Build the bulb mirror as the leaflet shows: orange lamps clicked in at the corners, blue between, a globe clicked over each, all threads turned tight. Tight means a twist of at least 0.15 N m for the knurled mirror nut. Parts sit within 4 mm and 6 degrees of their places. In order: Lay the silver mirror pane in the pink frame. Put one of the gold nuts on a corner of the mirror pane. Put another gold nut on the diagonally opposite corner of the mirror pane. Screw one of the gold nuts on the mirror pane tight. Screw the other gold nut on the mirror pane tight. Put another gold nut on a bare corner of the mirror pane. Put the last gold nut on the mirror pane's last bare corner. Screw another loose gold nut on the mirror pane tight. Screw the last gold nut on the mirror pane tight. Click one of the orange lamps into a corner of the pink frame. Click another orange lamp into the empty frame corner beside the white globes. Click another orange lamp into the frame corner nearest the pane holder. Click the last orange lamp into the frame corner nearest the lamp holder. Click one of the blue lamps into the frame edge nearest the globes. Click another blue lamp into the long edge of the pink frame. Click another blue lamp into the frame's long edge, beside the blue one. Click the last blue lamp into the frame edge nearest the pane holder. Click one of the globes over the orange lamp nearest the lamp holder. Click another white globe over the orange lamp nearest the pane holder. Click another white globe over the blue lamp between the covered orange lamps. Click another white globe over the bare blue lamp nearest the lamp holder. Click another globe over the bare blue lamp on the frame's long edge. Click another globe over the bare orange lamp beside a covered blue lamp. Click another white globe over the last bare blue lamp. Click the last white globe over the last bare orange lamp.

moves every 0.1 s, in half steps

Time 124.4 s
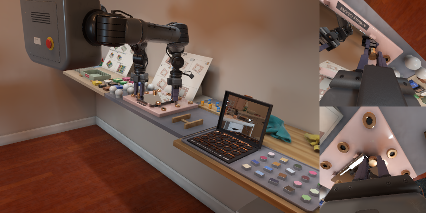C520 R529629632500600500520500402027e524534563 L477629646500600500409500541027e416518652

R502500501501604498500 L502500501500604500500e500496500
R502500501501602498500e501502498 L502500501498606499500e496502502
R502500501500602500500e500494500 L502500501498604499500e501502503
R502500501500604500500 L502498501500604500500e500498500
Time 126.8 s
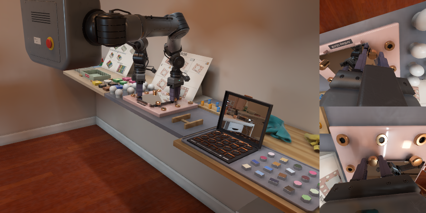C520 R529629632500600500445500417035e522524566 L478629646500600500466500594035e412529655

R500500500500398500500e504504498 L500500500500396500500e496522502
R501498498500398500500e504502498 L501500498500396500500e496502500
R503498502500398500500 L503500499500396500500e501494498
R500502500500396500500e502500501 L498502499500396500500e502498501
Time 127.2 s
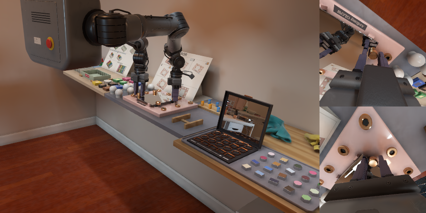C520 R529629632500600500521500402035e522524566 L478629646500600500408500540035e411531655

R498500499500396500500e505506496 L498500499500396500500e500502500
R501500498500398500500e501504498 L500500500500396500500e499500502
R502500501500398500500e500500500 L500500500500396500500e503496499
R500500500500398500500e500498500 L500498500500396500500e500498500
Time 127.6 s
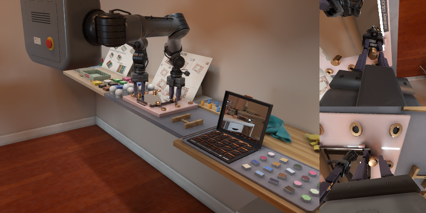C520 R529629632500600500585500447035e522525565 L478629646500600500408500462035e411531655

R500500500500398500500e500498500 L500498500500396500500e500500500
R500500500500396500500e500500500 L500500500499394502500e498504499
R499500502500396500500e501502498 L500500500499394502500e502502497
R500498500500398500500e501502498 L500500500500396500500e497502501
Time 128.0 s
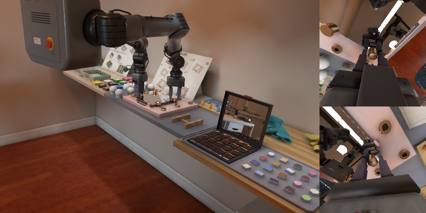C520 R529629632500600500597500524035e522525566 L478629646500600500465500406035e411532655

R500500500500398500500e500498500 L500500500500396500500e500496500
R500500500500396500500e502498501 L500500500500396500500
R500500500500396500500e502500501 L500500500500396500500e502500501
R500500500500398500500 L500500500500396500500
